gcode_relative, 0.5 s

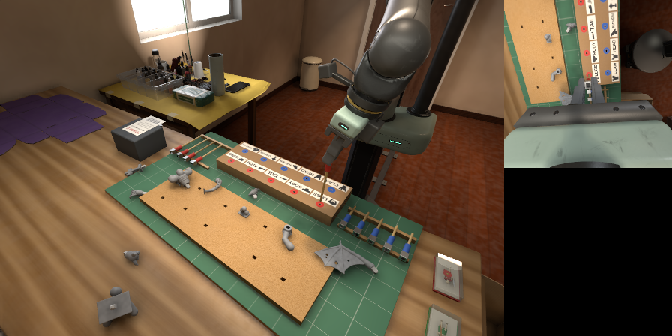R 667 27 182, -3 -27 -96, -99 10 0, 11. Base. Camera 1122 138 491, -66 -44 -61, -56 83 0

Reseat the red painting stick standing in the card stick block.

G91 G1 X8.6 Y-7.1 Z2.0 A-2.2 B-1.3 C2.0 S0.4
